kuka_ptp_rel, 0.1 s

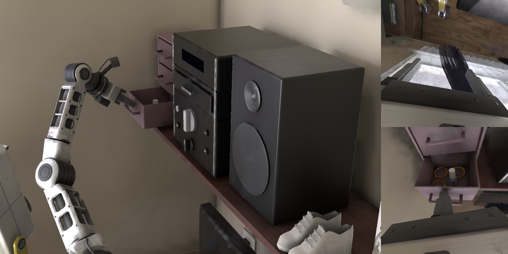R joints 119 -11 46 50 75 95 15, 469 -448 644, 21 -78 -59, -97 -26 0, 0. L joints 166 17 -147 60 -24 115 -160, 376 224 580, 0 0 -100, 0 100 0, 110. Torso joints 471. Camera -1048 -1 1208, 85 -36 -38, -39 -92 0

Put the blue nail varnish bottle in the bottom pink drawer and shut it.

R: PTP_REL {A1 0.17, A2 0.59, A3 0.15, A4 -0.59, A5 0.13, A6 -0.30, A7 0.10}
R: GRIP(0.5)
L: PTP_REL {A1 0.03, A2 0.13, A3 -0.04, A4 0.06, A5 -0.06, A6 -0.02, A7 -0.07}
